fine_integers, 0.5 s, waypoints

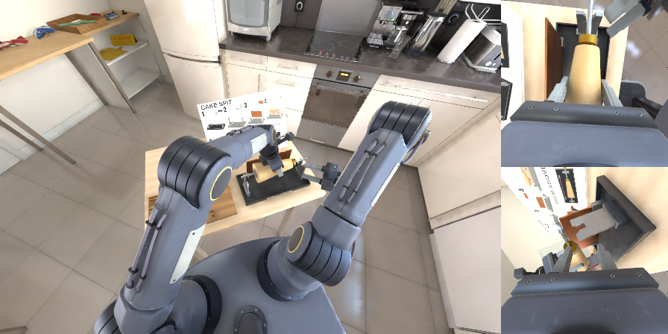R 359 -395 859, 75 61 -27, -34 1 -94, 48. L 406 -275 880, 0 -35 -94, -100 1 0, 60. Base. Camera 41 -28 1475, 55 -20 -81, -34 -94 0
35913,-39508,85872,-15869,9809,-4651,4809,40644,-27501,88002,20129,-20435,3667,6015,0,0,0

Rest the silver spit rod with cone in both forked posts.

37476,-38281,85370,-15897,9744,-4583,4809,40610,-27444,86015,20227,-20322,3548,5024,-11,12,0
